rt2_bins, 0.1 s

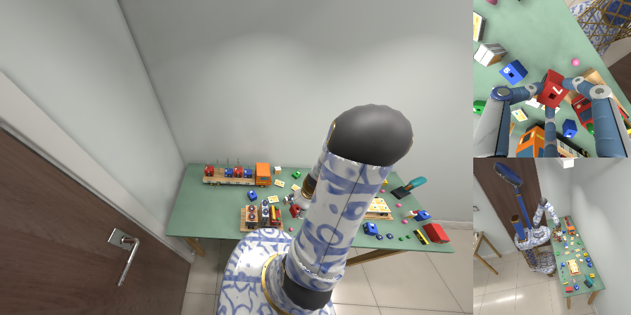R 334 -103 103, 1 0 -100, -31 95 -1, 39, tips 0 -24 144, 27 11 146, -27 11 146. Base. Camera 18 156 799, 66 4 -75, 6 -100 0

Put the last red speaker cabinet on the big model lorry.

0 133 139 148 129 128 115 211 128 128 128 128 128 128 128 128 128 128 128 128
